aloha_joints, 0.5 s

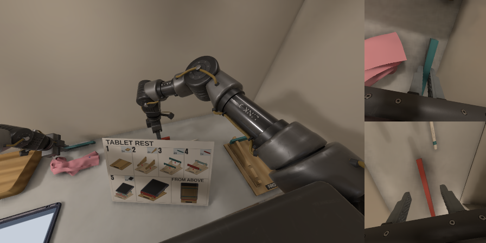R joints 99 -8 -124 64 -61 23 74, 590 -11 93, 0 0 -100, -100 -2 0, 61. L joints 87 44 -122 56 -36 7 25, 687 520 22, 41 2 -91, 91 4 41, 11. Torso joints 715. Base. Camera 128 -22 633, 68 -20 -71, -28 -96 0
[1.514, 0.770, -2.135, 0.980, -0.633, 0.125, 0.430, 0.10, 1.734, -0.139, -2.166, 1.121, -1.066, 0.407, 1.298, 0.55, 0.715, 0.000, 0.000, 0.000]

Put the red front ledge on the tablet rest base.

[1.723, 0.828, -2.099, 1.308, -0.922, 0.032, 0.571, 0.00, 1.604, -0.168, -2.196, 1.017, -1.032, 0.341, 1.243, 0.40, 0.711, 0.000, 0.000, 0.000]
